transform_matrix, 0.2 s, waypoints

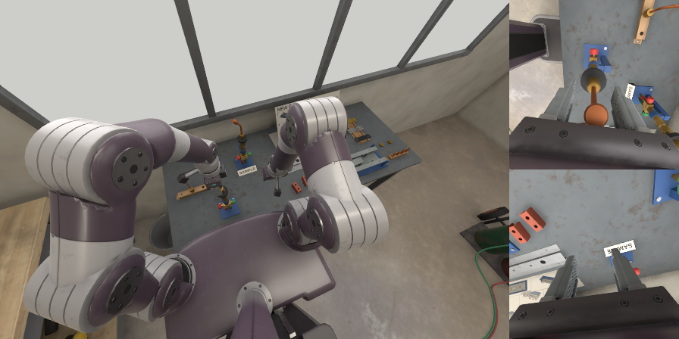R 327 -227 1018, 29 -4 -96, 14 99 0, 51. L 320 9 1115, 1 1 -100, 99 -11 1, 56. Base. Camera 4 -25 1725, 47 -18 -86, -36 -93 0
right matrix: -0.946 0.141 0.292 0.327 0.135 0.990 -0.039 -0.227 -0.294 0.003 -0.956 1.018; gripper: 0.051
left matrix: 0.113 0.994 0.010 0.320 0.993 -0.113 0.015 0.009 0.016 0.008 -1.000 1.115; gripper: 0.056
base: 0.000 0.000 0.000

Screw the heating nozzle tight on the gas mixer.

right matrix: -0.946 0.141 0.292 0.327 0.135 0.990 -0.040 -0.227 -0.294 0.002 -0.956 1.018
left matrix: 0.112 0.994 0.010 0.320 0.994 -0.112 0.015 0.010 0.016 0.008 -1.000 1.117
